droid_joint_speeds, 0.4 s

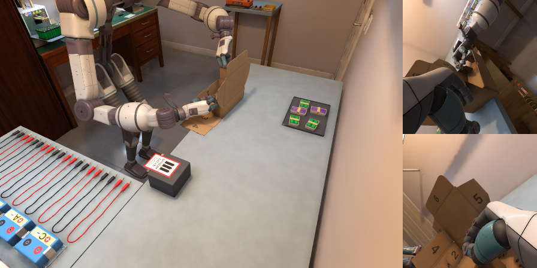R joints 26 20 -7 99 101 -40 0, 685 -91 920, 8 99 -13, 97 -4 22, 0, tips 26 50 151, 30 67 153, 6 73 153. L joints 63 58 -49 116 75 -51 -49, 666 176 954, 47 -1 -88, -6 100 -4, 46, tips 21 -25 153, 30 -91 155, 6 -91 155. Torso joints 494. Base. Camera 1125 -1014 1582, -36 66 -66, 88 47 -1

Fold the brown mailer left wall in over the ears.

[0.03, -0.01, 0.00, -0.03, 0.00, -0.01, -0.01, 1.00, 0.004, 0.025, -0.010, -0.002, -0.020, -0.008, -0.002, -0.011, -0.003, 0.00, 0.00, 0.00, 0.00, 0.00, 0.00, 0.00, 0.62, 0.000, 0.000, 0.000, 0.000, 0.000, 0.000, 0.000, 0.000, 0.000, 0.000, 0.000, 0.000, 0.000]
